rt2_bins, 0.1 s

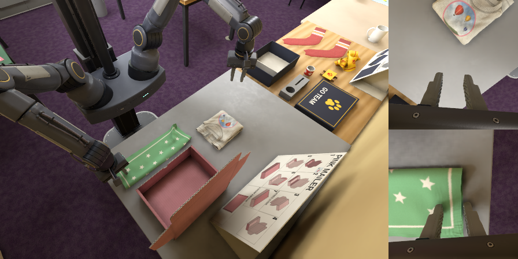R 445 -264 16, 0 9 -100, 0 -100 -9, 31. L 508 343 213, 0 0 -100, -77 -64 0, 31. Base. Camera 867 -265 832, -39 39 -83, 68 73 2

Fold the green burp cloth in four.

0 128 128 127 128 128 128 184 128 128 128 128 128 128 182 128 128 128
